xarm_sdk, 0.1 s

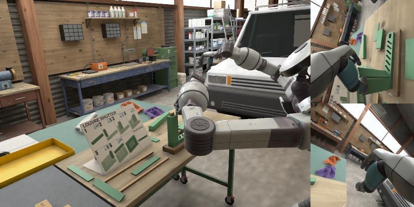R 686 -658 425, 39 -30 -87, 70 -52 49, 57, tips 22 19 153, 29 96 155, 6 97 155. L 755 -104 233, 41 21 -89, -44 90 1, 28, tips 24 -24 135, 25 -90 136, 9 -54 86. Base. Camera 385 1165 708, 36 -89 -30, -93 -36 -6
right.set_servo_cartesian([686.3, -658.3, 424.6, 150.4, 0.7, 53.2])
right.set_gripper_position(408)
right.move_thumb(21.8, 19.0, 153.1)
right.move_index(29.5, 96.3, 154.8)
right.move_middle(5.7, 96.7, 154.6)
left.set_servo_cartesian([755.5, -103.9, 232.9, 179.0, 27.4, -154.3])
left.set_gripper_position(200)
left.move_thumb(23.9, -23.6, 135.5)
left.move_index(24.6, -90.1, 136.1)
left.move_middle(8.6, -54.0, 86.2)
base.move(0.0, 0.0, 0.0)

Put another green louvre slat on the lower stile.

right.set_servo_cartesian([686.3, -658.3, 424.5, 150.4, 0.7, 53.2])
right.set_gripper_position(407)
right.move_thumb(21.9, 18.6, 153.1)
right.move_index(29.4, 96.4, 154.8)
right.move_middle(5.7, 96.0, 154.5)
left.set_servo_cartesian([755.5, -104.7, 242.8, 179.1, 27.4, -154.3])
left.set_gripper_position(289)
left.move_thumb(21.2, -15.0, 148.9)
left.move_index(22.0, -99.6, 146.9)
left.move_middle(8.6, -54.3, 90.9)
base.move(0.1, 0.2, 0.0)
